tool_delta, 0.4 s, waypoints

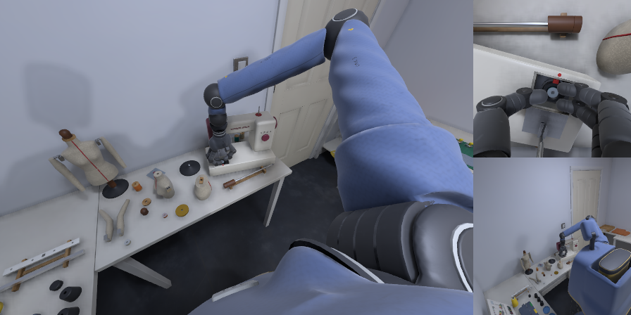R -78 604 592, 0 100 0, -90 1 -44, 14, tips 0 -19 158, 15 17 160, -15 18 160. Base. Camera 1430, 0 70 72, 100 0 0

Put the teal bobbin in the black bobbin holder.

R503510480500500500527t500485501i500510500m500513501 B500500500
